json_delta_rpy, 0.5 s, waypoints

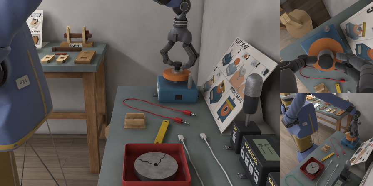R 756 215 143, 0 0 -100, 90 -43 0, 49, tips 0 -36 159, 15 35 160, -15 35 160. Base. Camera 773 -1031 538, -14 91 -39, 99 15 0

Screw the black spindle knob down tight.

{"arm": {"position": {"x": 0.2, "y": -0.2, "z": 0.7}, "rotation": {"roll": 0.0, "pitch": 0.1, "yaw": 0.1}, "grip": 0.24, "thumb": {"thumb_x": 0.0, "thumb_y": 5.0, "thumb_z": 0.0}, "index": {"index_x": 0.0, "index_y": -9.5, "index_z": 0.0}, "middle": {"middle_x": 0.0, "middle_y": -8.7, "middle_z": -0.1}}}
